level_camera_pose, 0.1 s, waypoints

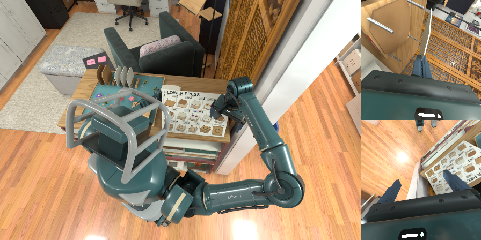R 189 630 378, 0 100 0, -81 0 59, 110. L -69 962 801, 63 32 71, 6 -93 36, 1. Base. Camera 1952, 1 85 52, 100 -1 0
R547658345500600500419500559110 L483740450563532571506407536001 B500500500

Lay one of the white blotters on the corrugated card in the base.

L483742450564532570506407537000
